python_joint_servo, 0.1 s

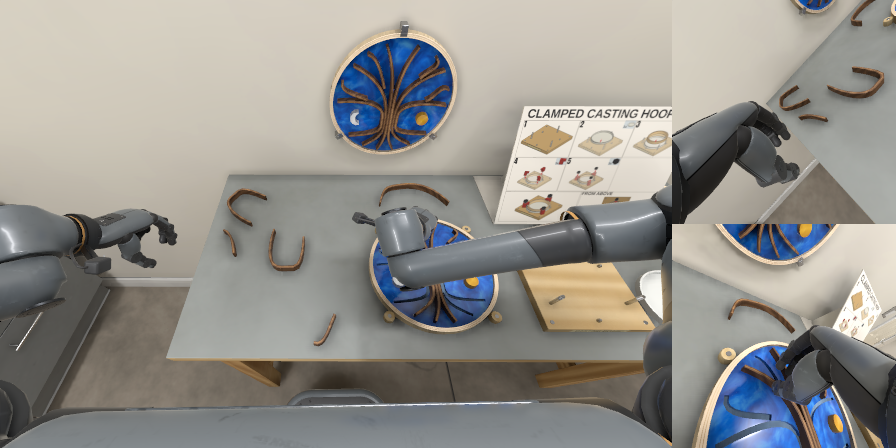R joints 64 61 -99 127 27 -95 133, 486 -187 56, 7 -11 -99, 76 -64 13, 16, tips 16 30 124, 25 63 125, 6 63 124, -13 40 67. L joints 57 124 -97 142 41 -17 52, 413 357 135, 0 0 -100, -97 26 0, 38, tips 17 -20 124, 26 -74 125, 6 -74 125, -13 -40 67. Torso joints 745. Base. Camera 123 -1 610, 59 -1 -81, -2 -100 0
right.servo_j([1.117, 1.064, -1.731, 2.225, 0.464, -1.659, 2.329])
right.gripper.move(0.016)
right.move_thumb(0.016, 0.030, 0.124)
right.move_index(0.025, 0.063, 0.125)
right.move_middle(0.006, 0.063, 0.124)
right.move_ring(-0.013, 0.040, 0.067)
left.servo_j([0.998, 2.166, -1.698, 2.486, 0.709, -0.300, 0.901])
left.gripper.move(0.038)
left.move_thumb(0.017, -0.020, 0.124)
left.move_index(0.026, -0.074, 0.125)
left.move_middle(0.006, -0.074, 0.125)
left.move_ring(-0.013, -0.040, 0.067)
torso.move(0.745)
base.move(0.000, 0.000, 0.000)

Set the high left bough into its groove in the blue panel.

right.servo_j([1.120, 1.069, -1.727, 2.231, 0.468, -1.662, 2.325])
right.move_index(0.025, 0.063, 0.124)
left.servo_j([0.997, 2.155, -1.693, 2.480, 0.714, -0.300, 0.894])
left.gripper.move(0.037)
left.move_thumb(0.017, -0.021, 0.124)
left.move_index(0.026, -0.073, 0.125)
left.move_middle(0.006, -0.073, 0.125)
